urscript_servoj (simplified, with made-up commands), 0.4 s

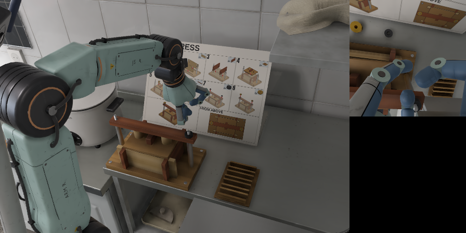R joints -5 -13 110 -2 51 98, 417 29 167, 33 2 -94, -4 -100 -4, 10, tips 0 0 146, 17 9 108, -16 9 108. Torso joints 123. Base. Camera -167 -479 774, 56 54 -63, 64 -76 -9
servoj([-0.0798, -0.2283, 1.9284, -0.0286, 0.8958, 1.7089])
rq_move(238)
set_thumb([0.000, 0.000, 0.146])
set_index([0.017, 0.009, 0.108])
set_middle([-0.016, 0.009, 0.108])
set_torso([0.123])
set_base([0.000, 0.000, 0.0000])

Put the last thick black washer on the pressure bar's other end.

servoj([-0.1038, -0.1947, 1.9233, -0.0368, 0.8680, 1.4378])
set_thumb([0.000, 0.000, 0.147])
set_index([0.017, 0.009, 0.109])
set_base([0.000, 0.000, -0.0001])
